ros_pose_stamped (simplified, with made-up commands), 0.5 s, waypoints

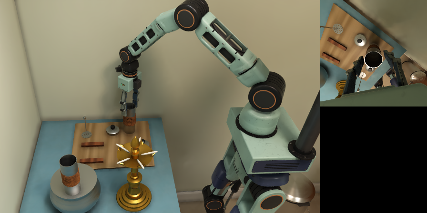R 480 -327 149, 0 0 -100, -62 -78 0, 73. Base. Camera 511 828 1053, -12 -78 -61, -99 10 6
pose: {position: {x: 0.4797, y: -0.3274, z: 0.1490}, orientation: {x: -0.945, y: 0.328, z: -0.001, w: 0.000}}
gripper: {position: 0.0728}
base: {forward: 0.0000, left: 0.0000, turn_left: 0.000}

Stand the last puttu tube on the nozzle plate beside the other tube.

gripper: {position: 0.0424}
base: {forward: 0.0000, left: -0.0002, turn_left: 0.000}
